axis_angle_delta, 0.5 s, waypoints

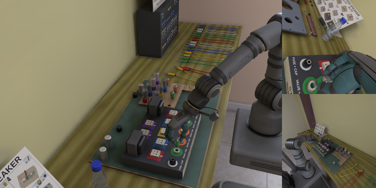R 358 295 112, 0 0 -100, 82 57 0, 13, tips 13 26 104, 18 51 105, 3 51 105. Base. Camera 194 988 781, 32 -77 -55, -94 -35 -5

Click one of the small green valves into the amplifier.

position: 0.0 -0.2 -0.8; rotation: 0.02 1.00 -0.03 1.1; gripper: 0.0; thumb: 0.1 1.1 -0.3; index: -0.1 -0.8 -0.3; middle: 0.0 -0.2 -0.1
base: 0.0 0.0 0.0
